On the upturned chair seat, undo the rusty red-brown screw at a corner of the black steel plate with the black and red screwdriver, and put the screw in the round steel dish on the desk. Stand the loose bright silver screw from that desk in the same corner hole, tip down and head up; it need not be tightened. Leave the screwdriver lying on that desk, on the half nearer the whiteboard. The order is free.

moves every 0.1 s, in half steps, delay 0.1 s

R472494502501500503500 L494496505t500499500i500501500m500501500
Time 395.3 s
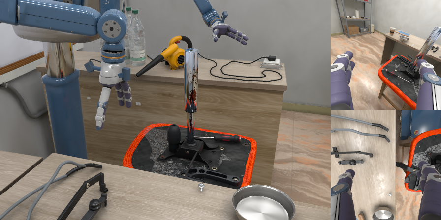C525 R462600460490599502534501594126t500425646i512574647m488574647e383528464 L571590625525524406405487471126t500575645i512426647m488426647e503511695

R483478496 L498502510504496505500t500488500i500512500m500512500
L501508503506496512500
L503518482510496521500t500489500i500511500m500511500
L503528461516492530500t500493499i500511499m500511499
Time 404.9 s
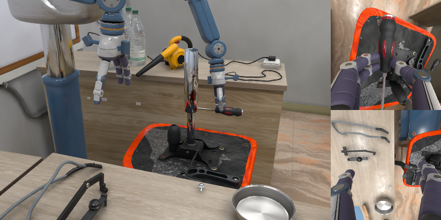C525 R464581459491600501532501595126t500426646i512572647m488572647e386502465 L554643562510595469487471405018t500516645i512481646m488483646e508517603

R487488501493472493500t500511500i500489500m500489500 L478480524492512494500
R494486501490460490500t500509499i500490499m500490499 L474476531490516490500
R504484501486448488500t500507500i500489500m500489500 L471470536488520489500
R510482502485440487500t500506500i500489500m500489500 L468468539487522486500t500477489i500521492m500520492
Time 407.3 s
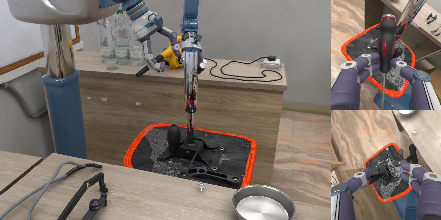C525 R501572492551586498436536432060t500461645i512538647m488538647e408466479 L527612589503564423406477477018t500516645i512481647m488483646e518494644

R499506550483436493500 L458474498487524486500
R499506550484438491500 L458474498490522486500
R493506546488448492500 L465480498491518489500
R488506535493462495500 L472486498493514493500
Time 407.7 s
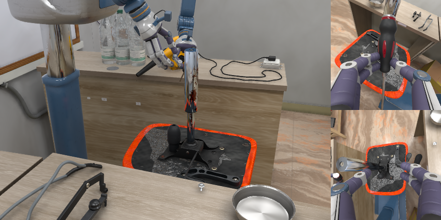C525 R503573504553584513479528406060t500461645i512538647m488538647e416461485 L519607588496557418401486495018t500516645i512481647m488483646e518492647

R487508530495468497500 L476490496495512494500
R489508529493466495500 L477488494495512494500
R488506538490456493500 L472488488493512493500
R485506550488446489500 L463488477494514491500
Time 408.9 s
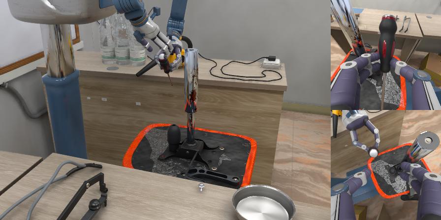C525 R492577537533579552581505442060t500461645i512538647m488538647e434456498 L499602569482550415403502522017t500516645i512481647m488483646e511491616

R472502537502462490500 L475494473495508497500
R480502522503476492500 L481496482497504498500
R488500514501488496500 L488498492497502498500
L492498497
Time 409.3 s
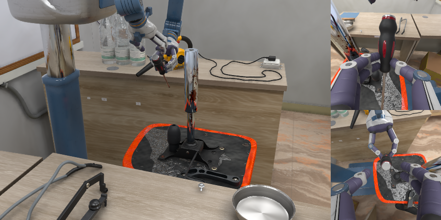C525 R487577544524576560593500464060t500461645i512538647m488538647e441456504 L495601564479548415404506527017t500516645i512481647m488483646e505492605

hold
hold
hold
hold
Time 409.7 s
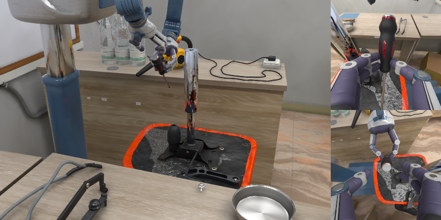C525 R487577544524576560593499464060t500461645i512538647m488538647e441456504 L495601564479548415404506527017t500516645i512481647m488483646e505492605

R496500499 Lt500478490i500521491m500520491
L493498500
R493498500
hold
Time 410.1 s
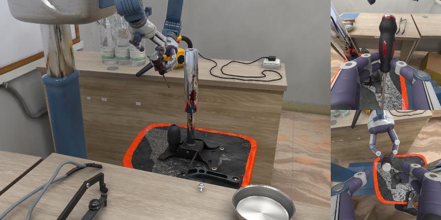C525 R487577544524576560593499464060t500461645i512538647m488538647e440456504 L494601564479548415404506527018t500517645i512481646m488483646e505492605

R496500499
hold
R499502502t500502500i500499500m500499500
R499506504t500510499i500492499m500492499
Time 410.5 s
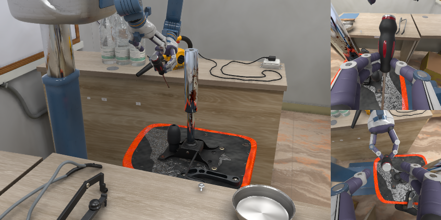C525 R487577544524576560593499464059t500461645i512538647m488538647e441456504 L494601564479548415404506527018t500517645i512481646m488483646e505492605

R500512510t500502500i500498500m500498500
R501522516t500511498i500491499m500491499
R504530522t500499500i500499500m500499500
R507536529
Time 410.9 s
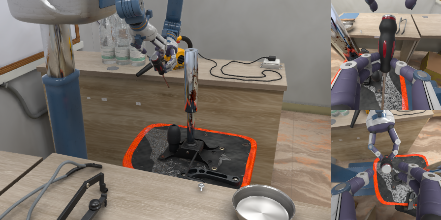C525 R488582546524576560593500464044t500470644i512531646m488531646e449458510 L494601564479548415404506527018t500517645i512481646m488483646e505492605

R509540533t500496501
R508542535500502500500
R506540533
R504534529
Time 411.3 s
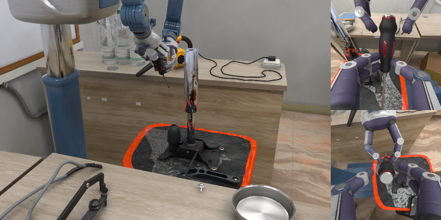C525 R490590553524577560593500464049t500466645i512532646m488532646e462464525 L494601564479548415404506527018t500517645i512481646m488483646e505492604

R503526524500500500500
R500518517
R499510512
hold
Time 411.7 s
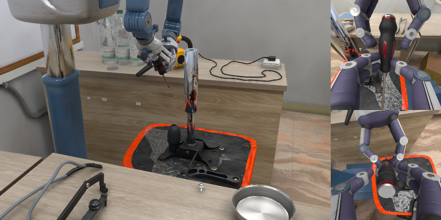C525 R492594556523577560593500464049t500466645i512532646m488532646e467469532 L494601564479548415404506527018t500517645i512481646m488483646e505492605

R495502504
hold
hold
hold
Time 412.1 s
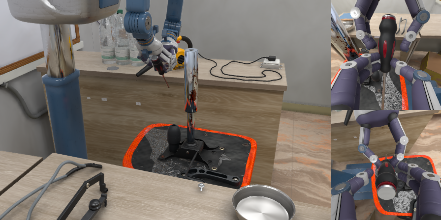C525 R492595556523577560593500463049t500466645i512532646m488532646e468469532 L494601564479548415404506527018t500517645i512481646m488483646e505492605

hold
R495498507
hold
hold
R494498505
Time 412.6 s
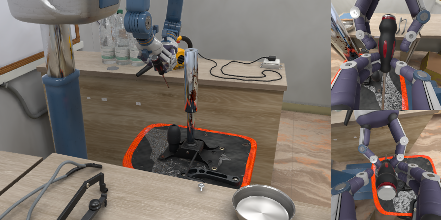C525 R492595556523577560593500463049t500466645i512532646m488532646e468469533 L494601564479548415404506527018t500517645i512482646m488483646e505492605

hold
Rt500505500i500496500m500496500
Lt500477489m500518492
Rt500505500i500496500m500496500
Rt500505500i500496500m500496500
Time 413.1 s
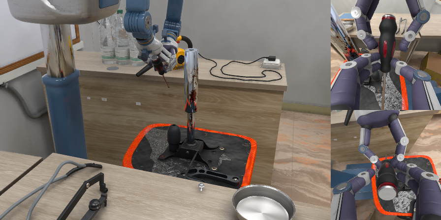C525 R491594556523577560593500463042t500470645i512529646m488529646e468469533 L494601564479548415404506527018t500517645i512482646m488483646e505492605

Rt500505500i500496500m500496500
Rt500505500i500496500m500496500
Rt500505500i500496500m500496500
Rt500505500i500496500m500496500
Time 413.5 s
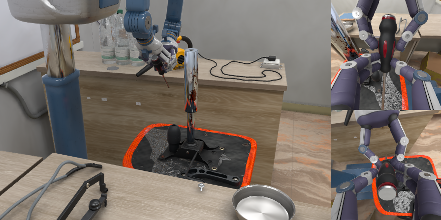C525 R491594556523577560593500463032t500476645i512524646m488525646e468469533 L494601564479548415404506527018t500517645i512482646m488483646e505492605

Rt500501500i500496500m500496500
Rt500499500i500496501m500501501
Ri500496500m500501500
Rt500506498i500498499m500497499
Rt500516495i500492497m500489497
Rt500518493i500490496m500487496
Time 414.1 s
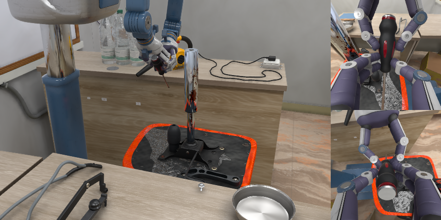C525 R491594556523577560593500463029t500477645i512521646m488524646e468469533 L494601564479548415404506527018t500517645i512482646m488484646e505492605

Rt500517494i500489496m500487496
Rt500517494i500488496m500486496
Rt500518494
Rt500518493i500487496m500485496
hold
Rt500519492i500486495m500484495 Lt500481492i500517493m500515495
Rt500520492 Lt500493497i500507498m500506498
Lt500501500i500499500m500499500
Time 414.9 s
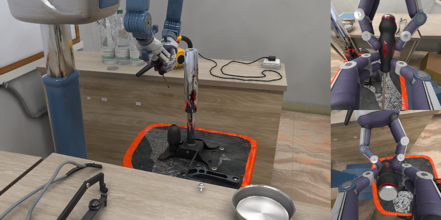C525 R491595556523577560593500464026t500479645i512520646m488523646e468469533 L494601564479548415404506527018t500517645i512481646m488483646e505492605

Ri500485495m500483495 Lt500503500i500497500m500497500
Rt500521491m500483494 Lt500504500i500495500m500495500
Ri500484494m500482494 Lt500514500i500488500m500487500
Rt500522491 Lt500512500m500489500
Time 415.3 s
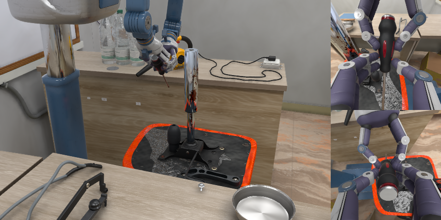C525 R492595556523577560593500463025t500479645i512520646m488523646e468469533 L494601564479548415404506527031t500524646i512475647m488477646e505492605

Lt500508500i500494500
Rt500523490i500483494m500481493
hold
Rm500480493 Lm500500501
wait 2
L498492510
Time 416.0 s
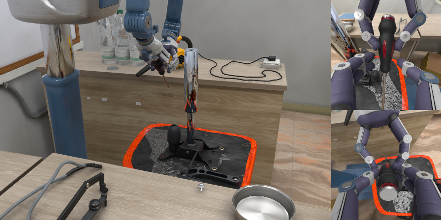C525 R491595556523577560593500463025t500479645i512520646m488523646e468469533 L494601564479548415404506527045t500531646i512469647m488469647e505492605

L502484526
L507472549
L512462567
L514458575
